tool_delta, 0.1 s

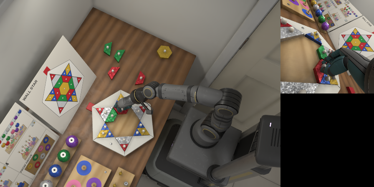R 71 1423 469, -5 100 1, -99 -5 -14, 8, tips 13 28 105, 21 49 106, 6 48 105. Base. Camera 1461, 10 93 36, 99 -11 0

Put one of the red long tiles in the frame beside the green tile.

R500500499500500500508t500494500i500507500m500506500 B500500500
